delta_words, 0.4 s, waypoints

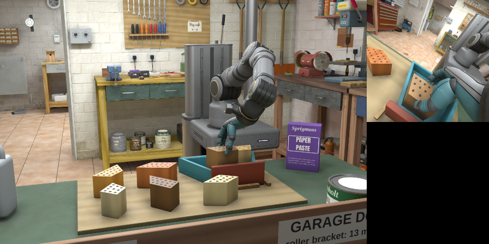R 115 323 1100, -29 95 -9, -26 1 97, 43, tips 13 11 104, 18 66 105, 3 67 105. Base. Camera 1286, 0 21 98, 100 1 0

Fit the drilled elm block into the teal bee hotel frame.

R down 12 away 1 tipaway 0 close 15t502522496i499487498m500493499 B500501501
